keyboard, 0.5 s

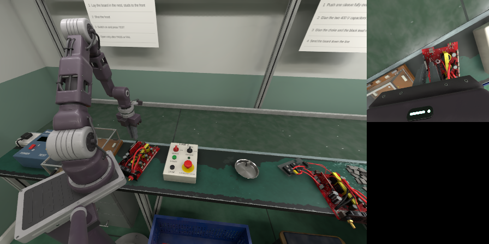R -267 548 590, 0 100 0, 92 0 -38, 13. Camera 1400, 0 61 79, 100 0 0

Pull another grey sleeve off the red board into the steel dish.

> a5 f15 w2
